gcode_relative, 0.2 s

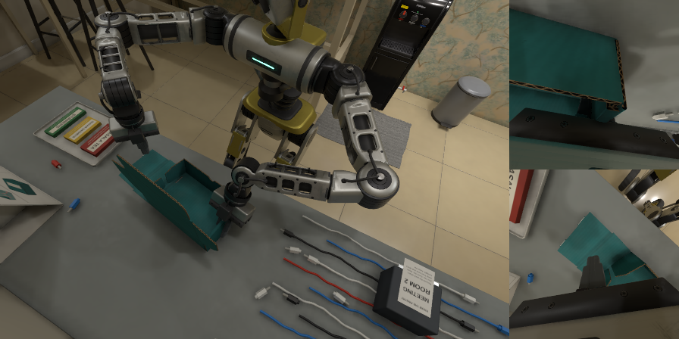R 452 -168 954, 0 0 -100, -82 57 0, 0. L 489 146 871, 48 -1 -88, 3 100 0, 10. Base. Camera 684 328 1579, -49 -26 -83, -57 82 8

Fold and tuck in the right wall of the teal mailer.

T1 G91 G1 X4.0 Y-22.3 Z-6.8 A0.4 B0.1 C-11.6 S0.0
T2 G91 G1 X0.0 Y0.0 Z0.0 A0.0 B0.0 C0.0 S8.5
